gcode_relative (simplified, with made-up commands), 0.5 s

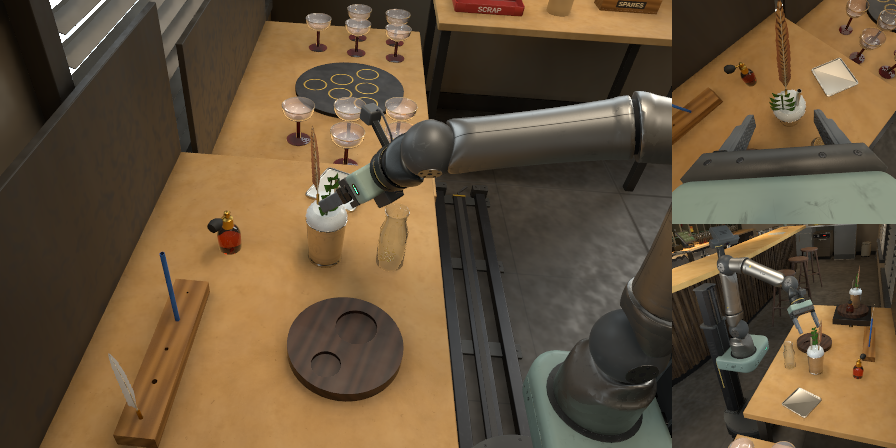R 511 -165 1061, 48 -45 -75, -67 -74 1, 84. Base. Camera 504 571 1653, 2 -74 -67, -100 -7 4

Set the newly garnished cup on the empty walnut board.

G91 G1 X0.1 Y-0.6 Z-76.2 A-10.9 B-11.5 C-6.6 S101.5
